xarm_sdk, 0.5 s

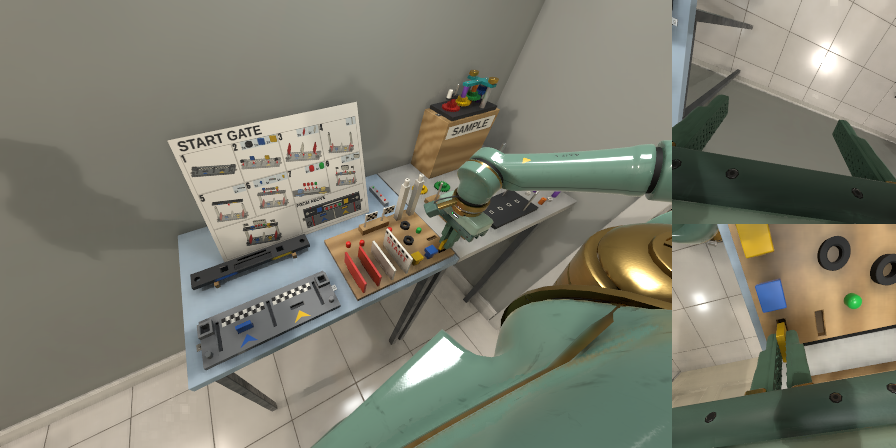R 301 -491 45, 0 0 -100, 99 -17 1, 7. L 474 337 249, 0 0 -100, 0 100 0, 110. Base. Camera 155 -46 530, 54 -39 -74, -58 -81 0
right.set_servo_cartesian([301.3, -491.1, 45.0, 179.7, 0.1, 80.2])
right.set_gripper_position(53)
left.set_servo_cartesian([474.4, 337.5, 249.5, 180.0, -0.1, -180.0])
left.set_gripper_position(850)
base.move(0.0, 0.0, 0.0)

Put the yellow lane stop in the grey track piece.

right.set_servo_cartesian([318.0, -419.3, 120.4, 179.9, 0.1, 80.2])
right.set_gripper_position(0)
left.set_servo_cartesian([474.2, 337.7, 249.6, 180.0, 0.0, -180.0])
